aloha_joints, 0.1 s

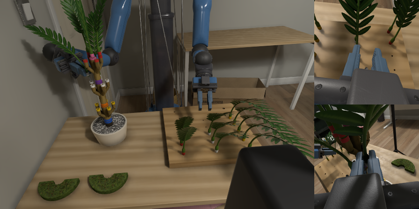R joints 40 24 94 80 -89 -56, 605 -366 1009, 70 70 -15, 69 -72 -10, 10. L joints -15 12 97 -3 -53 3, 668 67 838, 81 -18 -56, -22 -98 0, 26. Torso joints 578. Base. Camera 1266 -165 1264, -84 6 -55, 11 99 -6
[-0.260, 0.204, 1.701, -0.044, -0.932, 0.051, 0.27, 0.694, 0.420, 1.638, 1.397, -1.558, -0.970, 0.11, 0.578, 0.000, 0.000, 0.000]

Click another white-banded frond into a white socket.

[-0.280, 0.227, 1.632, -0.184, -0.918, 0.212, 0.27, 0.694, 0.419, 1.639, 1.397, -1.559, -0.970, 0.00, 0.578, 0.000, 0.000, 0.000]
